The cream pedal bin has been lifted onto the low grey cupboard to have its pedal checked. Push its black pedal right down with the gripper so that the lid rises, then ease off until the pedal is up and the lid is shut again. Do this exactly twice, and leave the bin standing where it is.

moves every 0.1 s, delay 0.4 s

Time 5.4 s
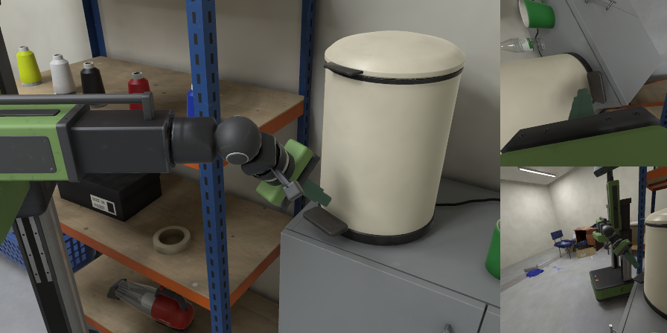C528 R535619432561568541443573462000e469574405

hold
hold
hold
R505503504499500501500
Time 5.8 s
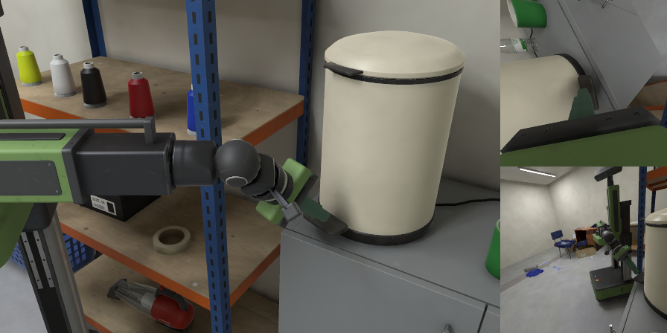C528 R535626432562567542444574463000e469582404

R510506508498500503500
R511512509496500506500
R507516506495500508500
R503518503494500509500
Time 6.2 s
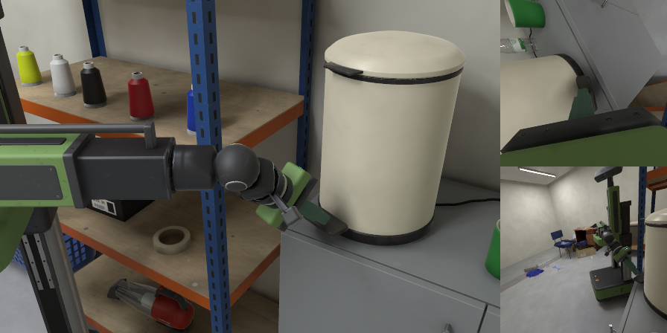C528 R535627432562567542445574463000e469582404

R502520502493500510500
R502520502494500510500
R502518502494500509500
R502514502496500508500
